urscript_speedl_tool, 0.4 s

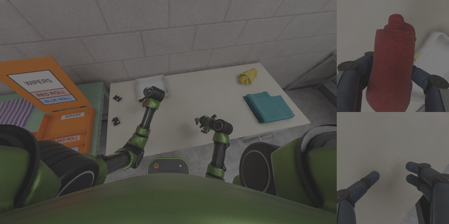R 230 763 286, -2 99 14, 65 12 -75, 43, tips 0 -30 145, 12 29 147, -12 29 147. L -137 709 464, -12 98 14, -60 -18 78, 11, tips 0 15 143, 12 -14 145, -12 -13 145. Base. Head 0 62. Camera 1645, 0 88 47, 100 0 0

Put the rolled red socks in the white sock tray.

speedl(in_tool([0.000, 0.000, 0.000, 0.00, 0.00, 0.00]), a=5) # right
rq_move(170) # right
set_thumb([0.000, 0.000, 0.000]) # right
set_index([0.000, 0.000, 0.000]) # right
set_middle([0.000, 0.000, 0.000]) # right
speedl(in_tool([0.000, 0.001, 0.000, 0.00, 0.00, 0.00]), a=5) # left
rq_move(255) # left
set_thumb([0.000, 0.000, 0.000]) # left
set_index([0.000, 0.000, 0.000]) # left
set_middle([0.000, 0.000, 0.000]) # left
set_base([0.043, -0.006, 0.000])
set_head([0.00, 0.00])
